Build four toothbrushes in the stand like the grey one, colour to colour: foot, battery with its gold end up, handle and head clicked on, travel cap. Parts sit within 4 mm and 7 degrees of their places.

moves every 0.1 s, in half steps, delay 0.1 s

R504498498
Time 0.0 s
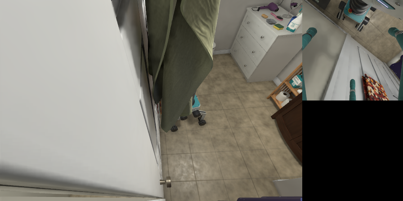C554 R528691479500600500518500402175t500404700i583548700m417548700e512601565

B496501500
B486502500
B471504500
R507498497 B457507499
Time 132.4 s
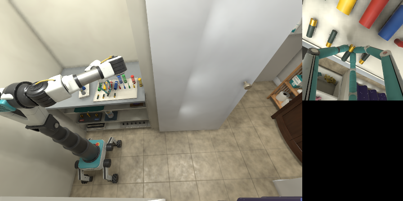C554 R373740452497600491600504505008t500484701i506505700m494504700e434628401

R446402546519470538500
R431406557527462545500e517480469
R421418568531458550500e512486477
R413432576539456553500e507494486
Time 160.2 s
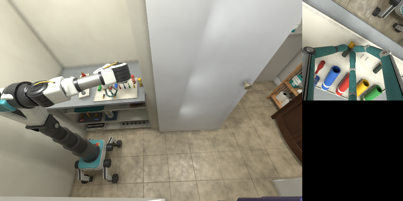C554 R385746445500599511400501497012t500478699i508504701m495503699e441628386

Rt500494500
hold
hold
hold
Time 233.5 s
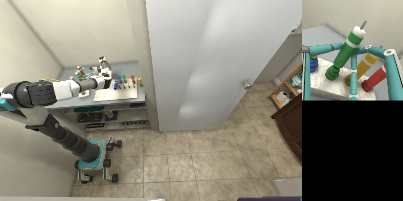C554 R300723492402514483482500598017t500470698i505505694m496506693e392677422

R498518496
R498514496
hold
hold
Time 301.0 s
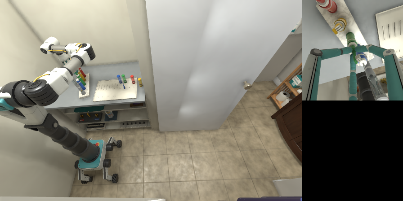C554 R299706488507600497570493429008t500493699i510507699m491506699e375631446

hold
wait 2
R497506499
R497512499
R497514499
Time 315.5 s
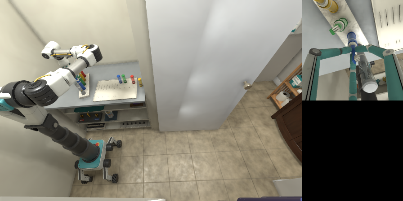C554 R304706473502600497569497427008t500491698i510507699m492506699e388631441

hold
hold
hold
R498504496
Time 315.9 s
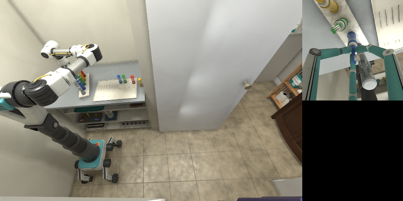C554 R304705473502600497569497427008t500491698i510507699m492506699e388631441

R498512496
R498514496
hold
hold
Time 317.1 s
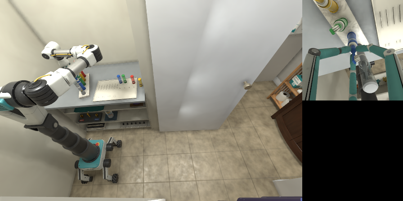C554 R304707473502600497569497427014t500488698i512508699m490507699e388632441

hold
Rt500495501i503501500m495502500
Rt500498501i501500500
hold
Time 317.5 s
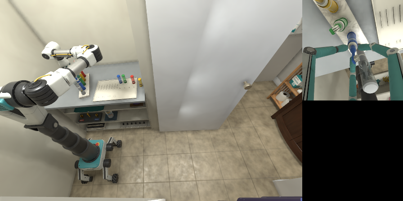C554 R304707473502600497569497427028t500479699i518511699m483510699e388632441

Rt500499500
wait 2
R497464499t500494500i505503500m495503500
R499428498t500492500i508504500m492504500
R506398499500506500500t500493500e513440499
R522390499500512500500e522436495
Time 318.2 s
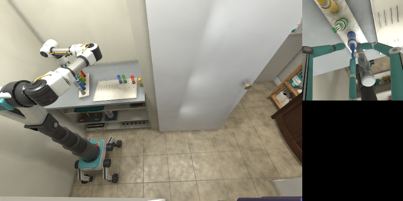C554 R304699473502600497568497427044t500471699i525514699m476514699e388628441

R554398504500526500500
R586414508502538499500
R617436512502550499500
R632458512502556499500
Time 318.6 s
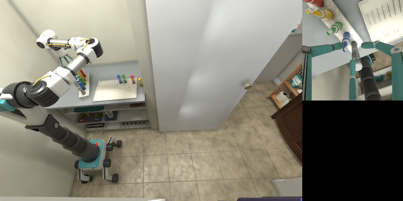C554 R316684474501600498554498416046t500470700i526515699m475514699e398619437

R641480512499562498500
R642494514501564497500e595498432
R642506514501568497500e590504427
R639516513502570499500e583506426
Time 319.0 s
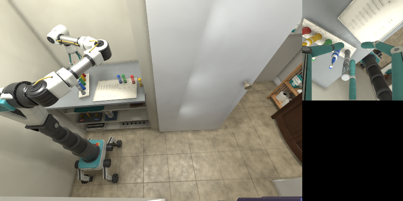C554 R340682477501600498520498402046t500470700i526515699m475514699e414619426

R638526511502574499500e577514427
R639530513502576499500e570514425
R639532513503576497500
R637536514501576497500
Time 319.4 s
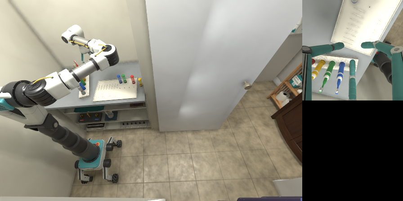C554 R360686479500600498483498401046t500470700i526515699m475514699e423620417

R635540513502574499500
R635544513502574499500
R635546513504572498500
R632550512504570498500e529512452
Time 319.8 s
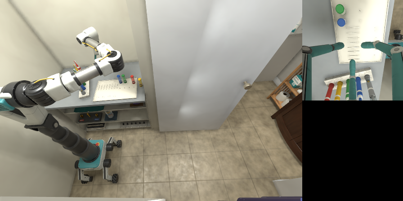C554 R383693482500600499444499417046t500470700i526515699m475514699e431623406

R630554512502566499500e524510456
R628558513502562499500
R628564511502556499500
R623570511502550499500
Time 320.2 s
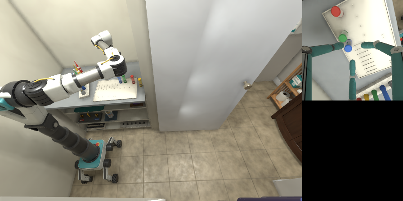C554 R408704484499600499415499447046t500470700i526515699m475514699e436626397

R618576509502540499500
R605580510502528499500
R579574506
R550562504
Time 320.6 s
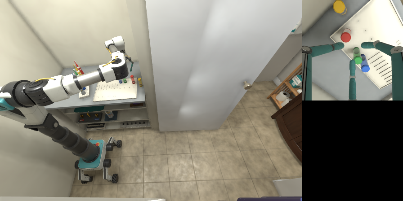C554 R426717486499600500407499465046t500470700i526515699m475514699e437630395

R524538500
hold
R499502498
hold
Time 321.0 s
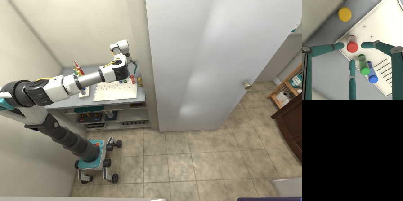C554 R430723487499600500406499465046t500470700i526515699m475514699e436631396

hold
R497520499
R496542500499502498500e491510515
R496556500
R497548499
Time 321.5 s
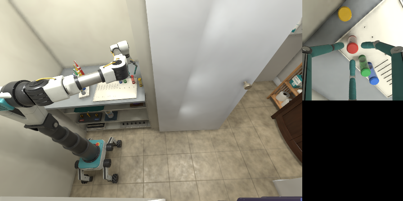C554 R429727487500600500406500465046t500470700i526515699m475514699e435633397

R498530496
R498514496502500499500
hold
hold
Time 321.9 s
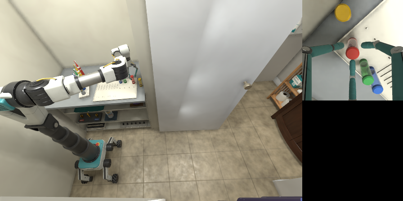C554 R430733487500600500406500466046t500470700i526515699m475514699e435634398

hold
Rt500503500i498499500m502499500
Rt500508500i493496500m507496500
Rt500512500i490494500m510494500
R497496497t500502500i498499500m502499500
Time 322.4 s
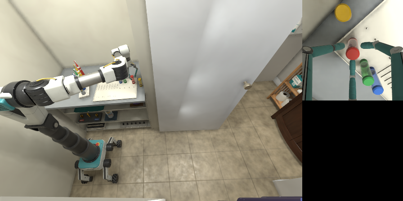C554 R430733487500600500406500466035t500476700i521512699m479512699e435634398

Rt500506498i492496498m508496498
Rt500511496i486492495m514492495
Rt500515496i482490494m518490494
Rt500513496
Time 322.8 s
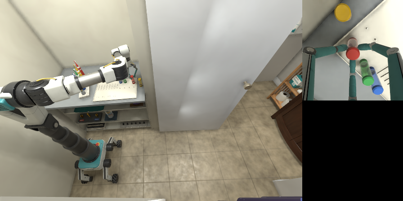C554 R430733487500600500406500466027t500481699i518510699m483510699e435634397

Rm517490494
hold
hold
R495468498
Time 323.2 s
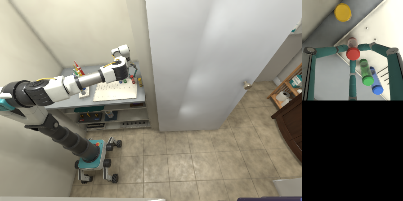C554 R429733487500600500406500466026t500482698i517510699m483510699e435634397

R491440500
R471406504500502500500
R449392507
R425386513500504500500
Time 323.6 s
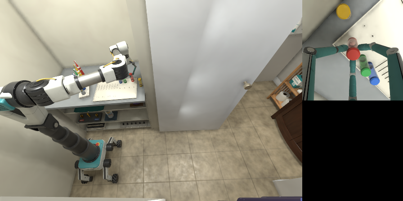C554 R427723487500600500406500466026t500482698i517510699m483510699e436632397

R408390519
R396398522498504501500e480476535
R388406523498504501500e475472546
R380416525498504501500
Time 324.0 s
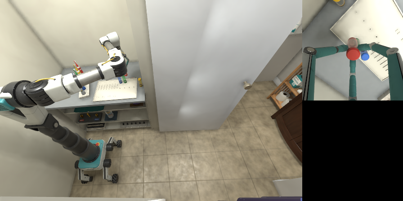C554 R410704491500600500405500468026t500482698i517510699m483510699e433626402

R376422526500506500500
R374426527501506502500
R372430526501506502500
R372434526499504503500
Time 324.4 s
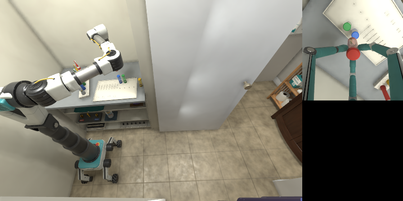C554 R390692496499600500404500471026t500482698i517510699m483510699e427623411

R370438527499504503500e442478567
R366442529499506503500
R365444527500506500500t500511497i482491494
R363450528500506500500
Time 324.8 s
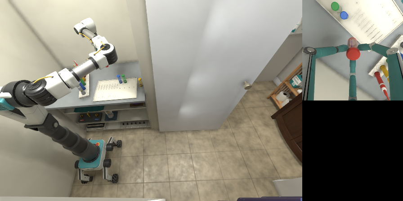C554 R371684501498600500404498474026t500482698i517510699m483510699e420620420

R363450528500506500500e419478564
R362454528501506502500e414474562
R362456528e410472558
R362460528501504502500
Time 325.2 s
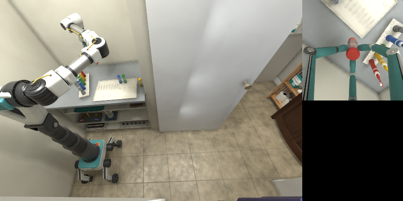C554 R346675507498600500403498477026t500481699i516510699m483510699e402615434

R362462528501504502500
R360466529501506502500
R358470530
R358478530502504499500e372482541
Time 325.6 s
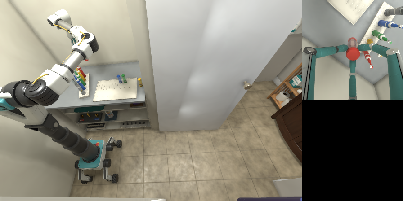C554 R323670512497600499402497480026t500481699i516510699m483510699e384612443

R358484530502504499500e365484536
R360494529e365488525
R367504526
R397520519
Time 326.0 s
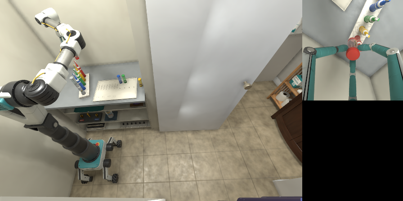C554 R300669517498600499402498482026t500481699i516510699m483510699e361610448

R431528511
R465526505i484490494m518489493
hold
hold
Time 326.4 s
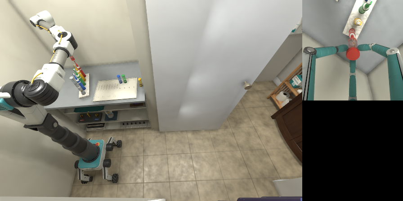C554 R292673519498600500402498482026t500481699i517510699m483510699e352611449

hold
hold
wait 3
R498498496
hold
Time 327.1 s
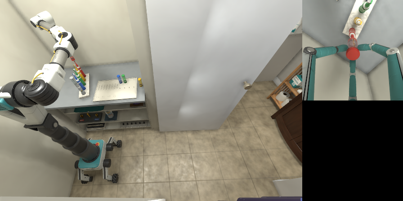C554 R292673519497600500402497482026t500481699i517510699m483510699e352612449

hold
R501510497
R501524497499502498500
R501542497
R498552496
R496564495
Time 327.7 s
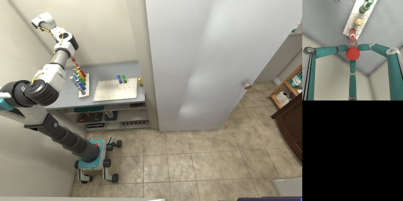C554 R292678519498600500402498482026t500481699i517510699m483510699e353615449

R494570496e501538502
R494568496e500532500
R494558496
R497542497
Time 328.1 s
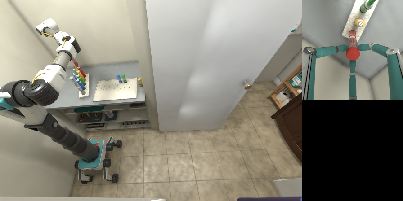C554 R292688519498600499402498483026t500481699i517510699m483510699e353620449

R498528496
R498524496
R498522496
R498516496
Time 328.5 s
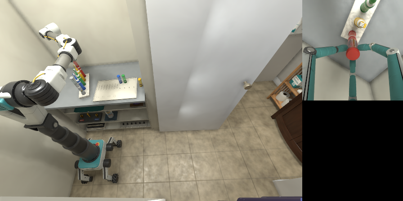C554 R292695519498600499402498483026t500481699i517510699m483510699e353623449

hold
hold
hold
Rt500508498i487493496m513491495
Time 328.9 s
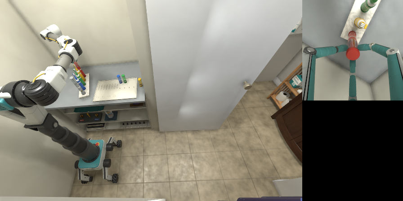C554 R292697519498600500402498483026t500481699i517510699m483510699e354624449

Rt500503500i496498499m504497499
Rt500499500i501500500m500501500
Ri501501500m499501500
Rt500499500i501501500m499501500
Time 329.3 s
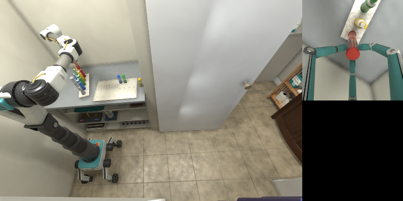C554 R292697519498600500402498483030t500479699i519511699m481511699e354624449

Rt500498500i502501500m498501500
Rt500494500i505503500m495503500
Rt500493500i506503500m495503500
Rt500494500m496502500
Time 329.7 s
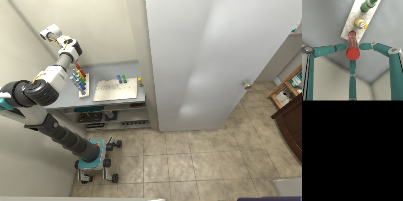C554 R292697519498600500402498483041t500474699i523514699m477514699e354624449

Rm498501500
hold
hold
R498470496
R505442496
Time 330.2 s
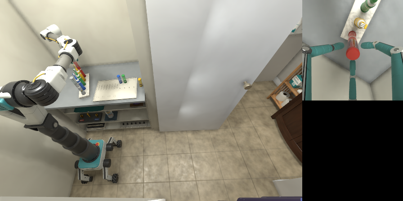C554 R292696519498600499402498483045t500471699i525514699m475515699e354624449

R530416489499506498500
R563412479500514496500
R598428470500520496500e594462491
R622446464500524496500e618470481
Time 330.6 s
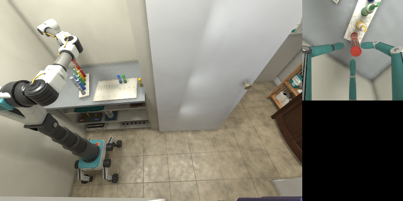C554 R300683517500600500401500488045t500471699i525514699m475515699e362617448

R635468460499528494500
R640484460499530494500
R639496458499532494500
R637504459501534493500
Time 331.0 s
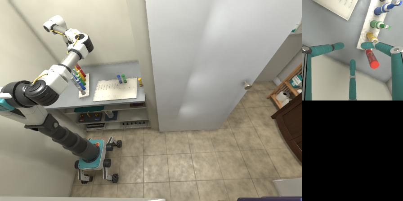C554 R323679511503600500400503505045t500471699i525514699m475515699e384615443

R637512459500534491500e606506453
R637516459500536491500e600502449
R637520459502536490500
R635524460502538490500
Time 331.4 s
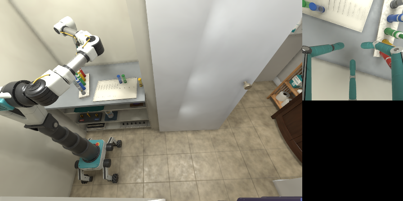C554 R344681505507600500403506522045t500471699i525514699m475515699e397616437

R635528460503538492500
R635532458503538492500
R635534460505538491500
R633534461505538491500e574514430
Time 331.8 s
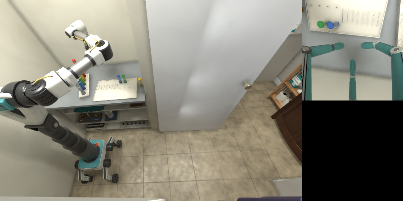C554 R370687498512599500411510545045t500471699i525514699m475515699e416619424

R633536461505538491500e568512431
R631540460505536491500
R632544461505536491500
R631544460507534490500
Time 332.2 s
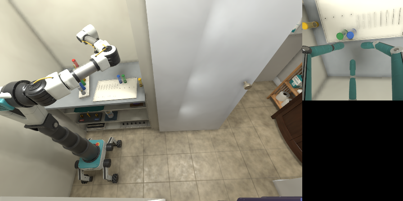C554 R392694492516599500423513563045t500471699i525514699m475515699e427622412

R632546461508534492500
R632550461508532492500
R630552462506530493500e539512435
R628556463506528493500
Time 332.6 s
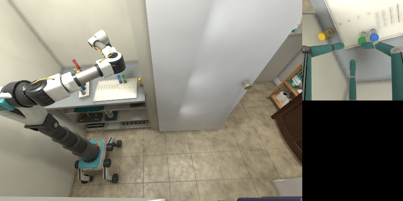C554 R415702486520598500437513577045t500471699i525514699m475515699e434625400

R625558462506526493500
R624564463506524493500
R619570463505516496500
R610574467503510497500
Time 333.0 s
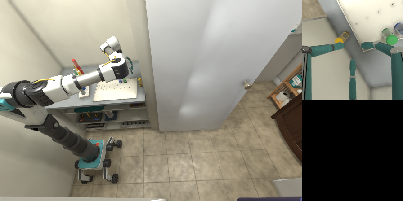C554 R436713480523597500449512585045t500471699i525514699m475515699e439627391

R585570474
R555560482
R526538491
hold
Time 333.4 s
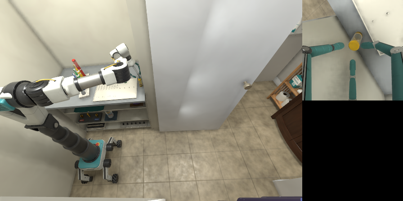C554 R448724477524597500451512586045t500471699i525514699m475515699e440630388

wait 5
R497496499
hold
hold
R496518500
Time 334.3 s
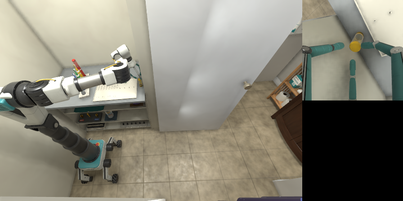C554 R448725477524597500451512586045t500471699i525514699m475515699e440630388

R496540500502502499500
R497554499e492510517
R497548499e492510517
R497530499
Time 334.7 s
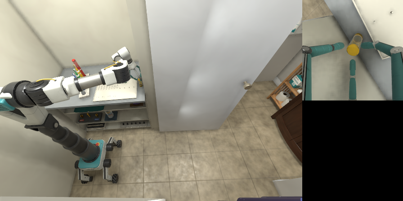C554 R448732477524597500451512587045t500471699i525514699m475515699e439631390

hold
hold
hold
hold
Rt500502500i498499500m502499500
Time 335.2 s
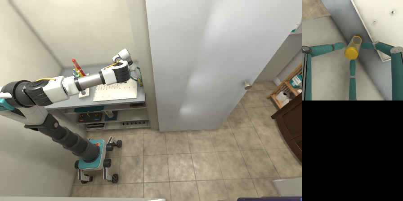C554 R448734477524597501451512587045t500471699i525514699m475515699e439632390

Rt500507500i493496500m507496500
Rt500511500i490494500m510494500
Rt500501500i498499500m502499500
Rt500505499i493496498m507496498
Rt500510497i487492495m513492495
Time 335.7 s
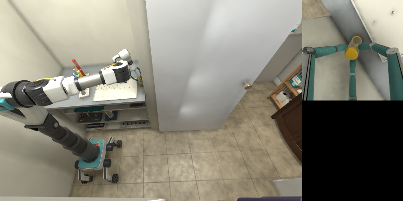C554 R448734477524597501451512587031t500477699i519511699m481511700e439632390

Rt500514496i483490494m518490494
hold
Rm516490494
hold
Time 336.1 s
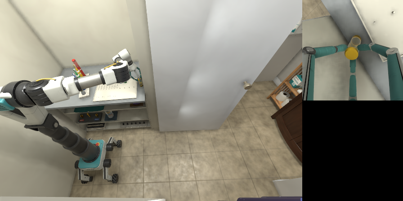C554 R448734477524597501451512587026t500480698i516509699m484511699e439632390

hold
R495470498
R488444499500498500500
R464418503501492502500
